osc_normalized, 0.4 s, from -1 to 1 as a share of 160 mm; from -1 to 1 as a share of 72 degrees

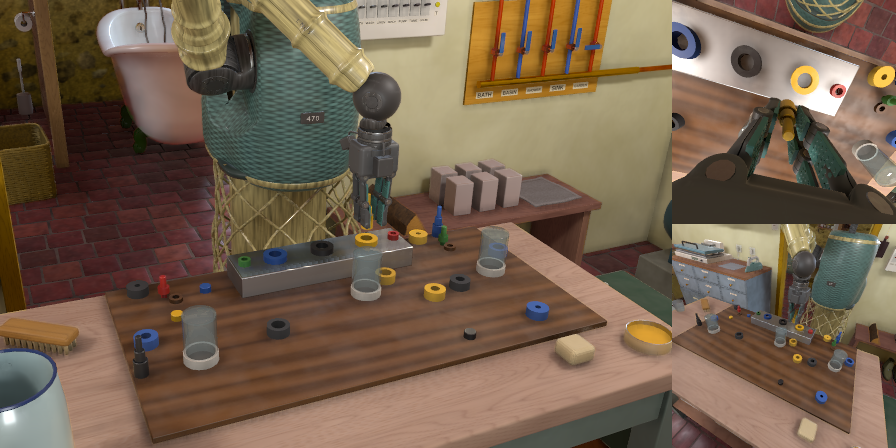R 671 -27 146, 0 0 -100, -10 100 0, 22. Camera 1878 -522 731, -85 30 -42, 32 95 3

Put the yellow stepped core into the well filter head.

[-0.214, 0.085, -0.192, 0.000, 0.000, 0.000, 0.82]
